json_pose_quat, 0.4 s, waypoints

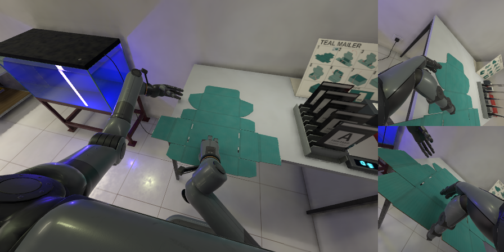R 413 16 805, 22 1 -97, 97 6 22, 96, tips 17 -13 122, 29 106 124, 6 107 125, -18 107 121. L 691 212 865, -11 -98 -15, -86 2 51, 96, tips 17 13 122, 29 -106 124, 6 -107 125, -18 -107 121. Base. Camera 123 17 1369, 59 14 -79, 23 -97 0
{"right": {"position": [0.413, 0.016, 0.805], "rotation": [0.080, 0.681, 0.724, 0.080], "gripper": 0.096, "thumb": [0.017, -0.013, 0.122], "index": [0.029, 0.106, 0.124], "middle": [0.006, 0.107, 0.125], "ring": [-0.018, 0.107, 0.121]}, "left": {"position": [0.691, 0.212, 0.865], "rotation": [0.582, 0.639, -0.411, 0.290], "gripper": 0.096, "thumb": [0.017, 0.013, 0.122], "index": [0.029, -0.106, 0.124], "middle": [0.006, -0.107, 0.125], "ring": [-0.018, -0.107, 0.121]}, "base": [0.000, 0.000, 0.000]}

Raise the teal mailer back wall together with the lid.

{"right": {"position": [0.454, 0.004, 0.816], "rotation": [0.014, 0.684, 0.729, 0.012], "index": [0.029, 0.106, 0.123]}, "left": {"position": [0.692, 0.213, 0.864], "rotation": [0.580, 0.641, -0.409, 0.292]}, "base": [0.000, 0.000, 0.001]}
